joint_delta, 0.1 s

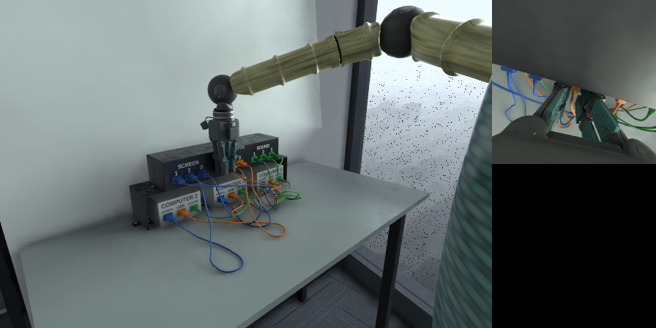R joints 109 23 61 82 -68 -72 43, 858 -56 146, 0 1 -100, 14 -99 -1, 17. Torso joints 620. Camera 79 353 430, 81 -50 -30, -53 -85 -2

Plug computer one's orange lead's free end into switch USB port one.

R511505499515500502508515
